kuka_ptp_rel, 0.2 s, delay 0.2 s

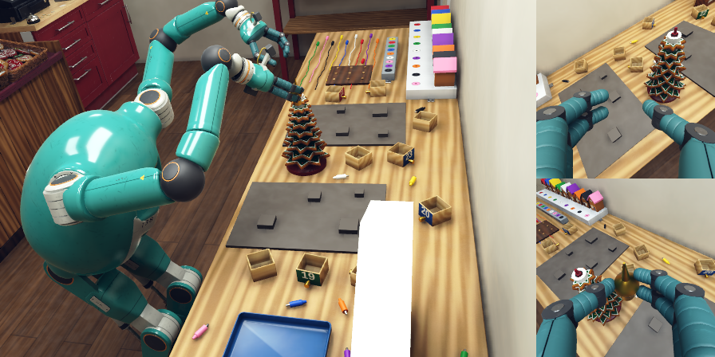R joints 128 35 -46 92 -114 82 -48, 570 134 301, 60 54 -59, 66 -75 -2, 21, tips 0 -20 145, 12 17 147, -12 19 147. L joints 113 133 -58 111 -52 61 -118, 460 419 282, 71 -31 -63, -56 -80 -23, 39, tips 0 29 146, 12 -27 146, -12 -28 147. Torso joints 350. Base. Camera 885 -1051 866, -28 78 -56, 96 24 -14

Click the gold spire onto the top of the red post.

R: PTP_REL {A1 2.50, A2 -4.61, A3 -1.46, A4 -4.78, A5 -1.24, A6 -0.94, A7 0.81}
R: GRIP(6.3)
L: GRIP(39.3)
